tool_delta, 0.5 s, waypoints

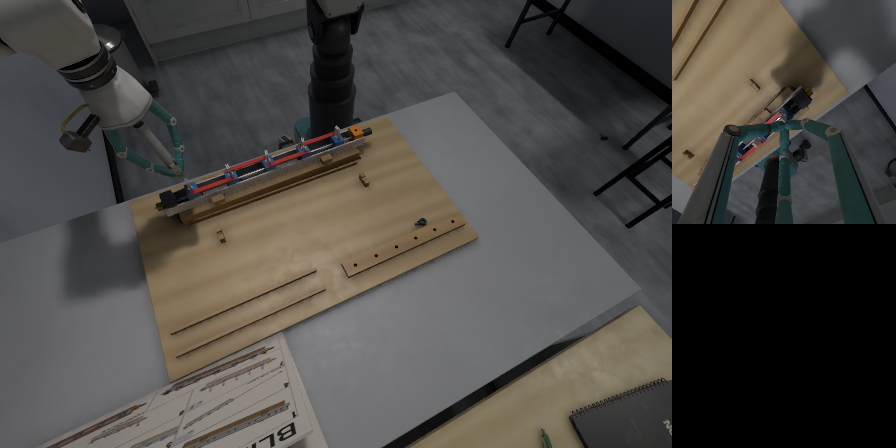R -269 478 371, 10 99 5, -68 3 73, 0, tips 0 -4 200, 5 4 200, -5 4 200. Base. Camera 607, 3 87 49, 100 -3 0

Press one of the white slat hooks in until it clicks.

R498499497495512472500t500505499i494497498m506496498 B500500500
